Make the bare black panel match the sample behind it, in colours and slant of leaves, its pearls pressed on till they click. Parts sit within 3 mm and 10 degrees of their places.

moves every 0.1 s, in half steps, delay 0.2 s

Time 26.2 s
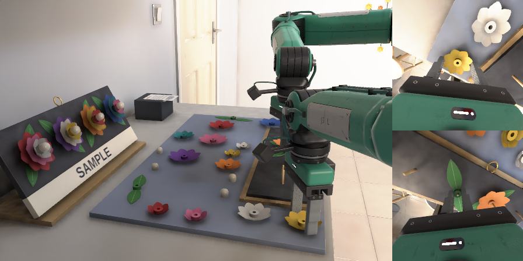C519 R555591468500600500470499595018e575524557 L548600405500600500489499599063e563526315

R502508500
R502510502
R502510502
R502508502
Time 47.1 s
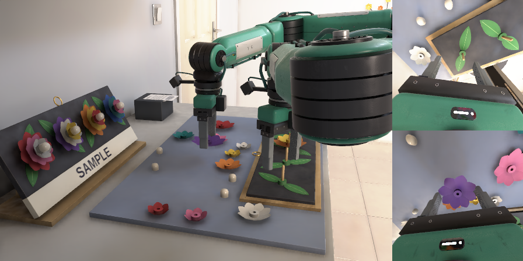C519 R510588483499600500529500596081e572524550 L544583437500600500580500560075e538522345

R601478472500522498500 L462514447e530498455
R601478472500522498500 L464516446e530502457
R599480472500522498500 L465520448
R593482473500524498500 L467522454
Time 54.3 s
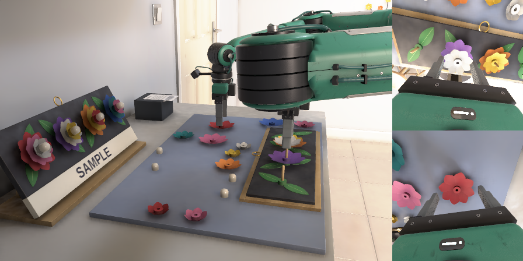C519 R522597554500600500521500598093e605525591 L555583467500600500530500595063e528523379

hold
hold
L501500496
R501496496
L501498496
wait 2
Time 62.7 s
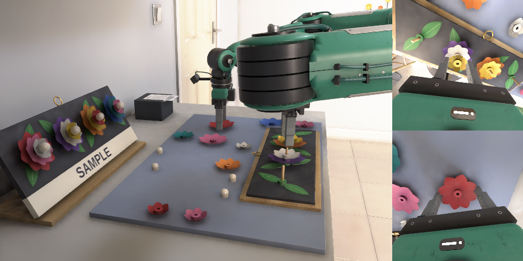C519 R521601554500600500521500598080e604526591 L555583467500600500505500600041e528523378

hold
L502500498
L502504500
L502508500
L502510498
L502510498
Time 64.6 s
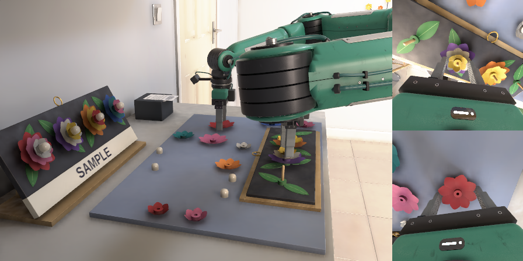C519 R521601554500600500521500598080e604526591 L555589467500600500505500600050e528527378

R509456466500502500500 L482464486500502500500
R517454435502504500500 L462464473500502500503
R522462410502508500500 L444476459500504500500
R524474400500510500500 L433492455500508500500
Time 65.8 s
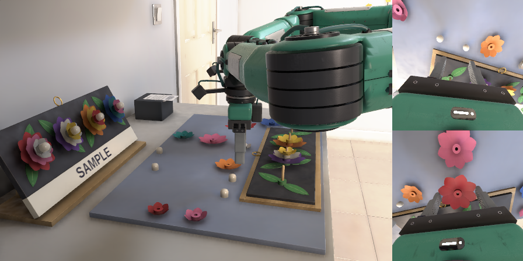C519 R532587503500600500539500592080e588521576 L520584445500600500519500598053e535522353

R526486399500512500500 L431506455500508500500
R526486397500512500500 L431506455500508502500
R526486397500512500500e458494429 L431506455500508502500e505498489
R526486399498512500500e461492427 L433506455498508500500e503494492
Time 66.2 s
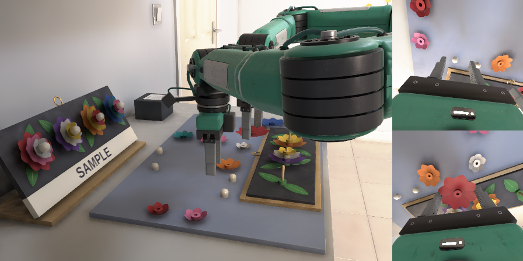C519 R537584483500600501547500588080e580521566 L506586436501600500524500597053e537522349

R526486399498512500500 L431506455498508500500
R525486402500512500500 L434508459500508502500
R525492406500512500500 L438514460500510502500
R523496416498512500500 L446516463500508502500
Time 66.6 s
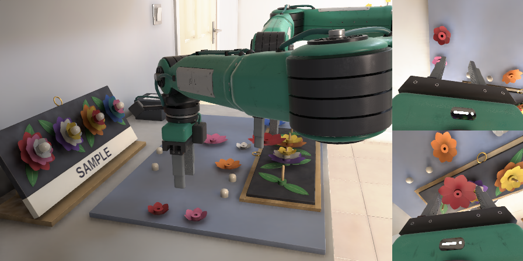C519 R542581458500600501556500583080e570519545 L489588425501600500531500595053e538522346

R519504433498512500500 L460520475500506500500
R513512452500510500500 L476524485498506500500
R508516473500506500500 L489522495498506502500
R505514489 L498514498
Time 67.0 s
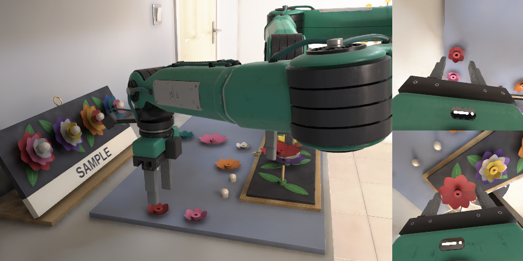C519 R545582443500600501563500577080e566520532 L480593419501600500536500593053e538525347

R504508499
L504500501
hold
hold
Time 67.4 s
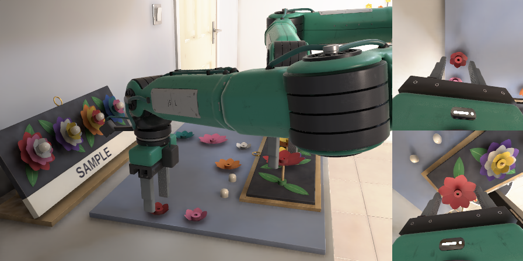C519 R546585441500600500564500577080e566521531 L479595419500600500537500593053e538526347

hold
hold
R503498504 L502496502
L503496504
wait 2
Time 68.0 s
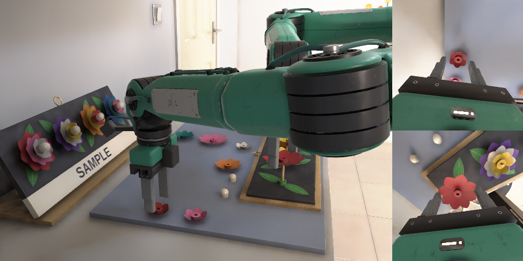C519 R546585442500600500564500577080e566521531 L479595419500600500537500593053e538526347

hold
R504500501
R504504501 L504502501
R502508502 L504506501
R502508502 L502506502
R502508500 L502506502
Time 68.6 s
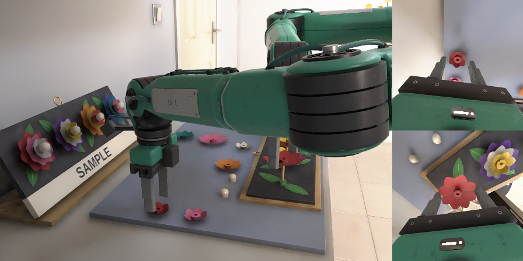C519 R546585442500600500564500577080e566522531 L479596419500600500537501593053e538526347

R502508500 L502508500
R504510501 L502508500
R504512501 L502508502
R502510502 L502506502500500500484
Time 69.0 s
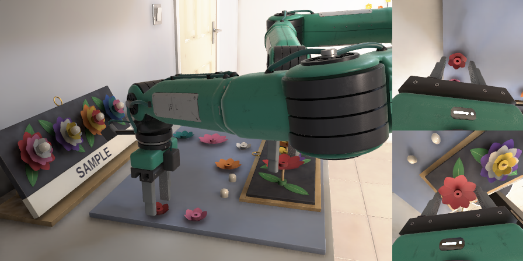C519 R546587442500600500564500577080e566523531 L479598419500600499537501593053e538527348

R502508502
R502508502
R502508500
R502508500
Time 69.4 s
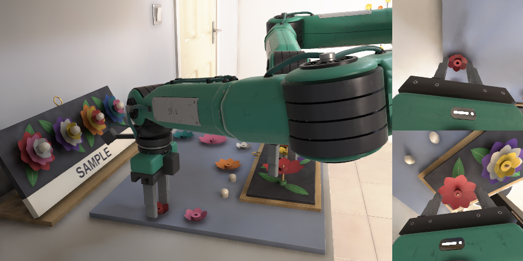C519 R546590442500600500564500577080e566524531 L479599419500600500537500593041e537528348

R502508502
R502510502
R502510500
R502508500
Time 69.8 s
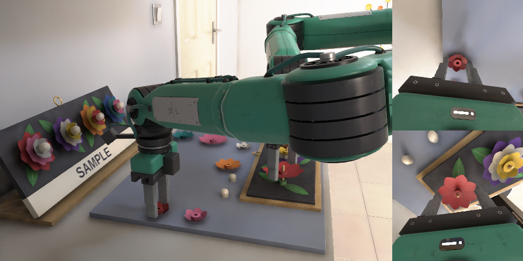C519 R546592442500600500564500577080e566526531 L479599419500600500537500593041e537528348

R502508502
R502508502498502500509
hold
L502498502
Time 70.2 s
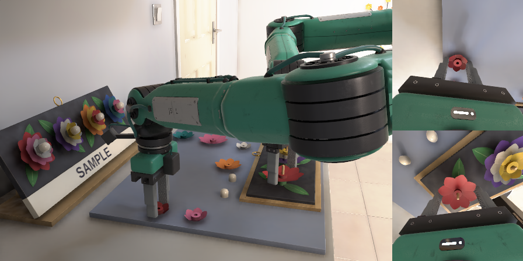C519 R546595442500600500564500577082e566527531 L479599419500600500537500593041e537528348

hold
hold
hold
R502484502 L502484502e498490502
R503466504 L506470503e498482500
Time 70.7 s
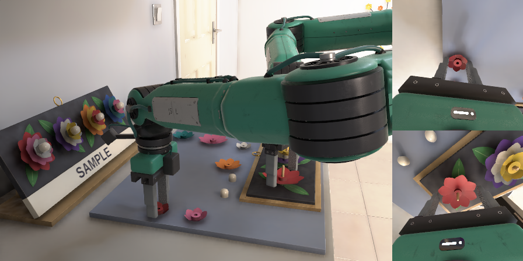C519 R546595442500600500564500576089e566527531 L479599419500600500537500593041e537528348

R506446517 L523458519
R509436537500504500503 L544454538500498500500
R511452567500510500500 L558460553500496500500
R515478593500516500500 L569474559500494500500
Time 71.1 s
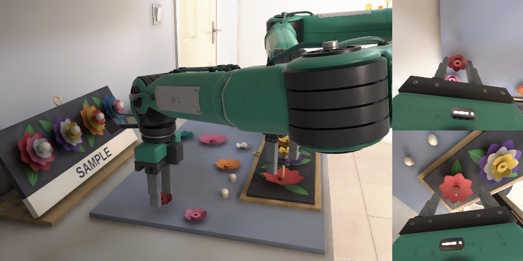C519 R546587444500600500565500576091e566524533 L482593422500600500537500593041e537525347

R517496605500518500500 L572484565500492500500
R517500605502518500500 L572486565500492498500e489496524
R517502605502518500500 L573486562500492498500e486492530
R518502602500518500500 L571486561500492500500
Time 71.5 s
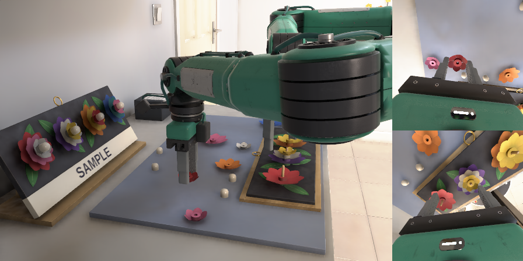C519 R550582464500600499573501568092e572520550 L497588435499600500532501595041e536523350

R519502604500520500500 L574486564502492500500
R517500605500520500500 L572484565502492500500
R517504605502518500500 L571488563500492500500
R517504605502518500500 L571488563500492500500
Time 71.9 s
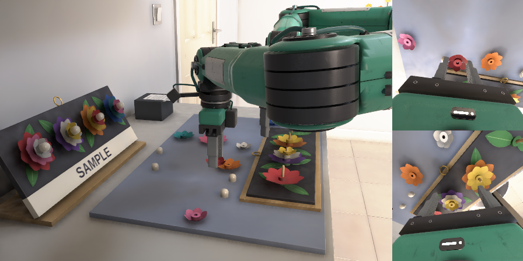C519 R553583486499600499582501557092e583520570 L512585448500600500526500596041e533522356

R517502605500518500500 L573488562500492500500e484494557
R518502602500518500500 L571486563500492500500
R519502604502518500500 L571486563500492500500
R516502603502518500500e580496553 L573488560500492498500
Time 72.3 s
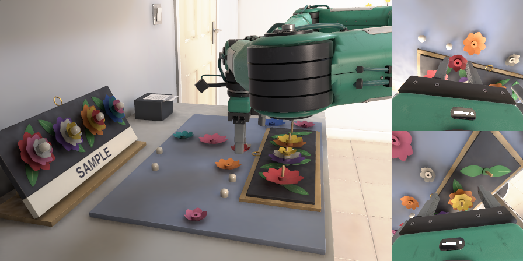C519 R557584511499600499590501544092e604520591 L529583463499600500520500598041e529521370

R514502603500520500500e581492547 L571488561502492498500
R516502603500520500500 L571486561502492500500
R518504602500518500500 L571488561500492500500
R516506599502518500500 L571488561500492500500
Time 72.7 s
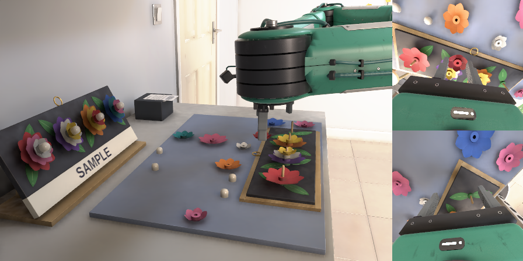C519 R560585531499600500595501532092e618519600 L543581475500600500514500599041e527521381

R514520589502518500500 L566494555500492500500
R512532575500518500500 L559498548502494500500e506498570
R509540549500516500500 L548506538502494500500
R503540524502514500500 L534512528502494500500
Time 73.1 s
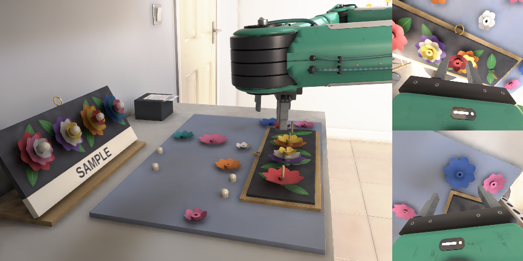C519 R564588552499600500598501519092e635520607 L557579488500600499508501600041e527522398

R501532508502510500500 L518516514
R500520500 L506514503500498500500
R502508498 L504508499
hold
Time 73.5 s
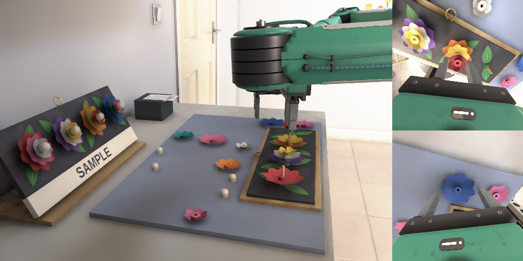C519 R564597558500600500600500510092e640523608 L563582494500600500505500600041e528524407

hold
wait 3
R501498496 L499498496
R499498494 L499498494
R499498494
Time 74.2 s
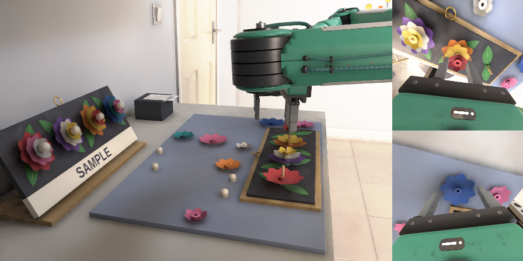C519 R565597558500600500600500510092e640523608 L564583494500600500505500600041e528524408

hold
hold
L502500498
R502500498 L502504498
R504502497 L502508498
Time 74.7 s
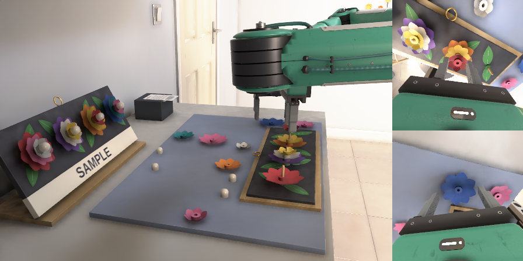C519 R564597557499600500600500510092e639523608 L563583493500600500505500600041e528524407

R504504497 L502508498
R502506498 L502510498
R502508498 L502510498
R502510498 L502510498
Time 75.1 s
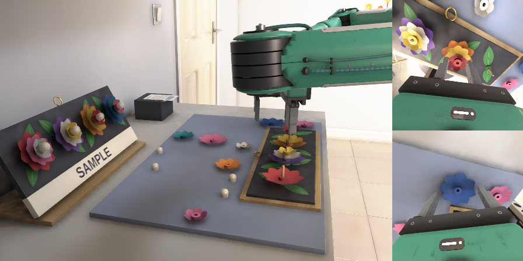C519 R565598557499600500600501510092e639524608 L563584493500600500505500600041e528525407

R502510498 L502510498
R502508498500502500486 L502510498
L502510498
R500500498500500500500 L502508498500500500510
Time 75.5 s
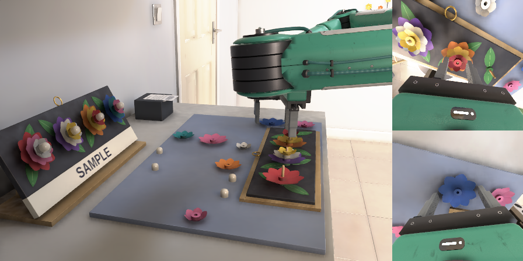C519 R565601557500600500600500510092e639525608 L563587493500600500505500600041e528527407

L502504498500500500509
hold
hold
hold
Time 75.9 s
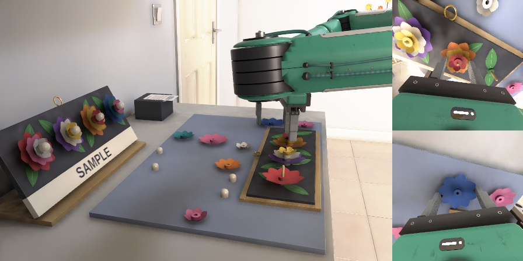C519 R565601557500600500600500509080e639525608 L564589493500600500505500600050e529527407

hold
R500492500 L500484498
R502482498 L495468497502500500479
R503470492e496482501 L466462489502502500500
R506462485500498500500e494482499 L433468481500504502500
R506460473500492500500 L410482474500506500500
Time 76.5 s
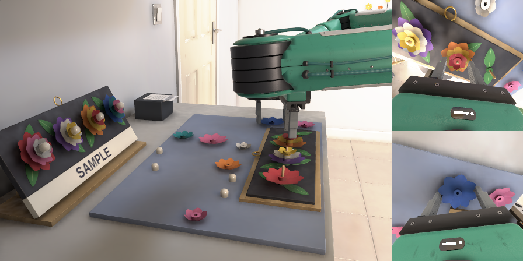C519 R565599557500600500600500509080e639523608 L562585493500600500505500600030e528525405

R507466465500488500500 L401498473500508500500
R508472456500480500500 L397508472500508500500
R510474456502474500500 L397508474500508500500e499498464
R512476454500472500500 L397508472500508502500e500498470
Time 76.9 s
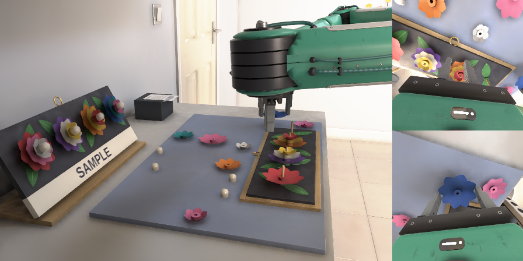C519 R566592552500600500599501514080e638521608 L545582489500600500509500600029e527523397

R511478452500474500500 L397508472500508502500e499496480
R511480452500474500500 L399508474500508502500
R509480452500472500500 L397506474500508502500
R509482452500472500500 L397508472500508500500
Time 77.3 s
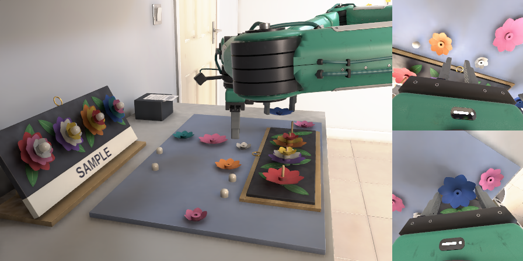C519 R568587542500600500594500533080e633520606 L523584484500600500515500599029e527523390

R511484452500472500500 L397510472500508500500
R511484452500472500500e466490487 L397508474500508502500
R511486450500472500500e461490483 L400508476500508502500
R511490452500474500500 L408512475500508502500
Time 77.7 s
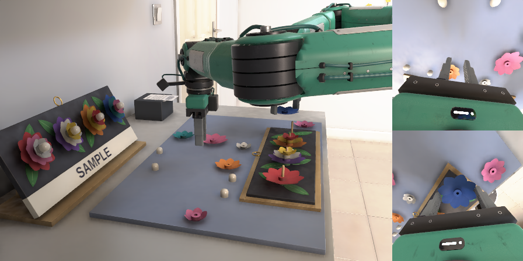C519 R569584532499600500585501552080e627519604 L500586478501600500521500598029e527524389

R510496458500474500500 L418518477500508502500
R507504467500476500500 L435524483500506502500
R505510477500480500500 L458528490500506502500
R504510487500486500500 L479524495
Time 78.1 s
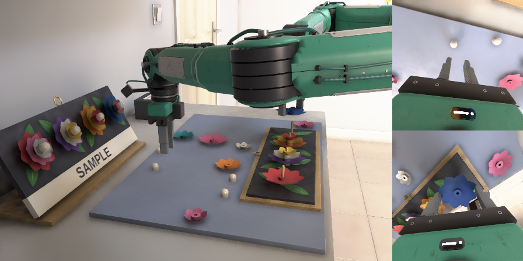C519 R571582523499600500573500569080e620517601 L479589473500600500527500596029e527526393

R503506495 L496516499
R502504500500498500500 L504510499
R502500500 Le499500510
hold
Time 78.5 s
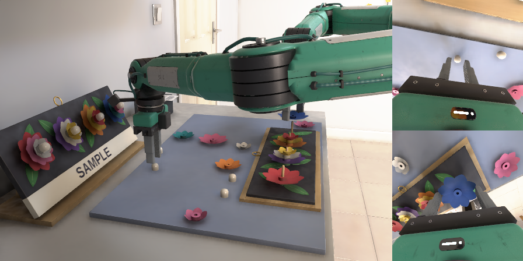C519 R572584520500600500565500576080e617519599 L473594472500600500530500596029e528529396

hold
L502498498
hold
hold
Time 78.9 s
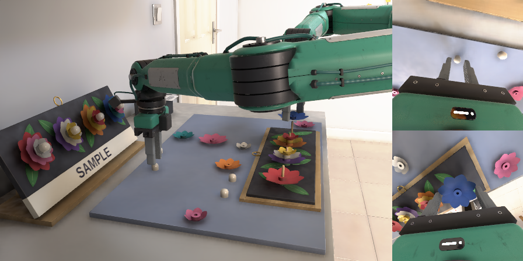C519 R572584520500600500565500576080e617519599 L473595472500600500530500596029e528528396

R502498500
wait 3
R502502498
R502506498 L502502498500502500500
R502508498 L502504498
R502508498 L502506500
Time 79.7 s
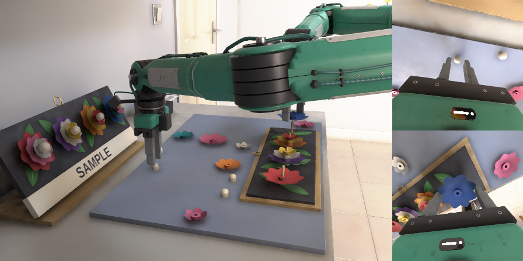C519 R572585520500600500565500576080e617519599 L473595472500600500530500595029e528528396

R502510500 L502506500
R500510500 L502506498
R500508498 L502506498
R502508498 L502506498
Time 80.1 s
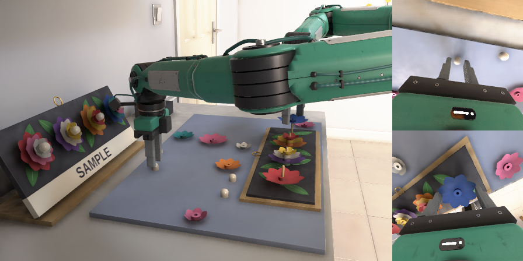C519 R572587520500600500565500576080e617520599 L473597472500600500530500595029e528529396

R502510498 L502508498
R502510498 L502508498
R502510498 L502504500500500500471
R502508500
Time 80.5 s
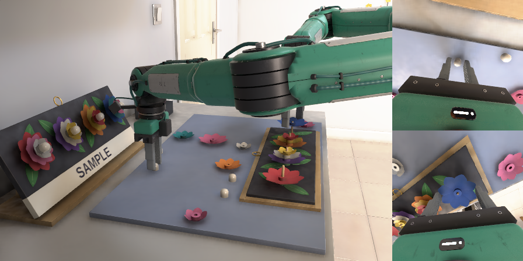C519 R572590520500600500565500576080e617522599 L473599472500600500530500595029e528530397

R502508500
R502508498 L504498497
R502510498
R502510498
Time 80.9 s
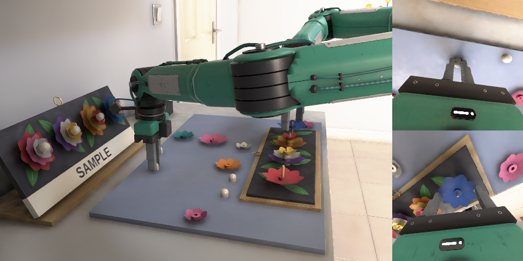C519 R572592520500600500565500576080e617523599 L473599472500600500530500595016e528531397

R502508498
R502508498
R502506500500500500509
hold
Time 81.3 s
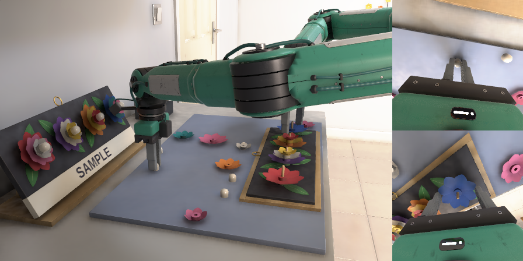C519 R572594520500600500565500576080e617524599 L473599472500600500530500595016e528531397

hold
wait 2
R502500498
hold
hold
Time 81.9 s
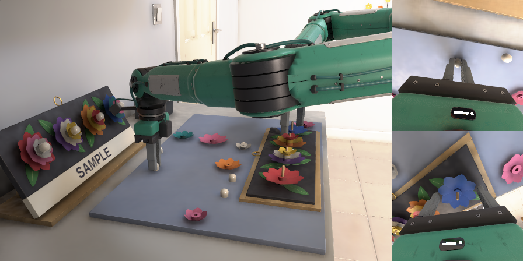C519 R572595520500600500565500576089e617524599 L473599472500600500530500595016e528531397

hold
hold
hold
L502498500
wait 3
R500484498 L502484500
R498466498 L508470499
R488448502 L530458496
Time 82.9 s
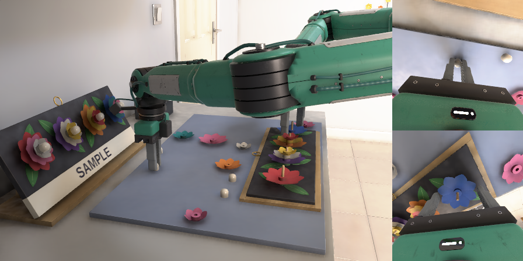C519 R572595520500600500565500576089e617524599 L473599472500600500530500595016e528531397

R470440504500498500485 L556454494
R438456505 L578458495
R412482508500496500500 L590470494
R400500510500494500500 L594480493
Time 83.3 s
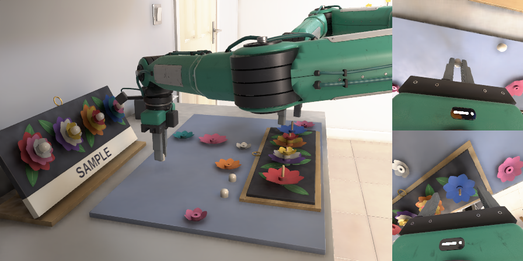C519 R567584521500600500564500577077e614519598 L481590471499600500530500595016e527526388

R400508510500494500500 L596482495e501494465
R402510510500494500500e451508466 L598482494e501494476
R403508512500494502500e450504463 L598482494e501492480
R403506512500494502500e450506459 L596482495
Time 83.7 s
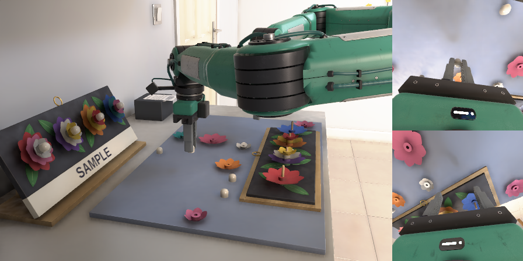C519 R548584523500600500561500579074e607520593 L498587470499600500530500595016e528525381

R402510510500494502500e447508455 L596484495
R400512510500494502500 L596484497
R401512512500494502500 L598484494
R401508512500494502500 L598480496
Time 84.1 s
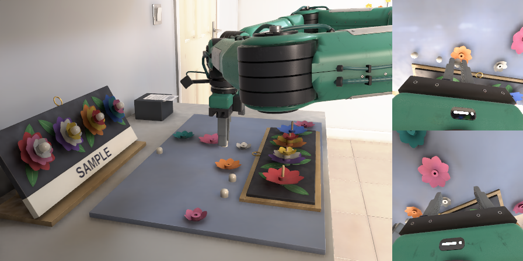C519 R524587526501600500557500582074e594522582 L521583469499600500530500595016e528524376

R403512512500494502500 L598484496e499492508
R410516508500494502500 L590488495
R420520509500494502500 L582494495
R440528506500496502500 L568506497
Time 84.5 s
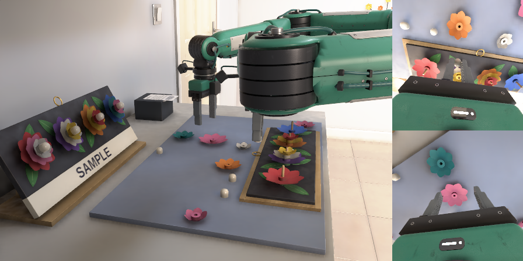C519 R505589529501600500554500584074e585523573 L539580468499600500530500595016e528523376

R458530506500496502500 L550510499
R480526503 L530514498
R496518501 L512514498
R502510500 L506508499
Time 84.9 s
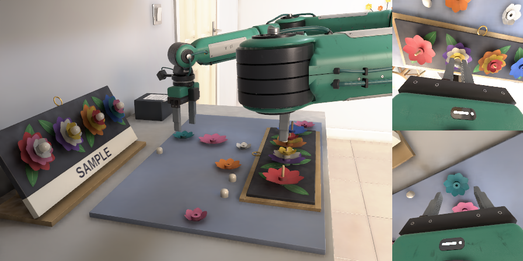C519 R491594530501600499551500586074e577526561 L554581468500600500530500595016e528524378

hold
hold
hold
L500500500
